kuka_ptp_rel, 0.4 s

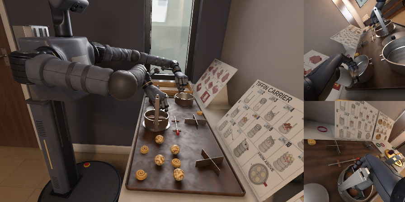R joints 84 4 -95 102 48 -106 136, 497 56 83, 15 15 -98, 80 -61 3, 29, tips 15 17 125, 15 78 125, 6 44 74, -10 40 66, -22 39 59. L joints 71 64 -80 57 148 -67 -89, 591 413 80, 17 -33 -93, -43 82 -38, 20, tips 15 -29 125, 24 -64 125, 6 -65 125, -10 -40 66, -21 -39 60. Torso joints 629. Base. Camera 574 -708 454, -15 91 -39, 98 18 3

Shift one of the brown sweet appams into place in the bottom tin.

R: PTP_REL {A1 17.85, A2 1.64, A3 -2.75, A4 4.83, A5 21.07, A6 0.13, A7 0.79}
R: GRIP(17.9)
R: SET_thumb({thumb_x 0.1, thumb_y 3.8, thumb_z 0.0})
R: SET_index({index_x 0.1, index_y -7.3, index_z 0.1})
L: PTP_REL {A1 2.02, A2 0.24, A3 -2.83, A4 0.21, A5 1.42, A6 0.27, A7 -0.26}
L: GRIP(20.1)
SET_torso({t1 -3.6})
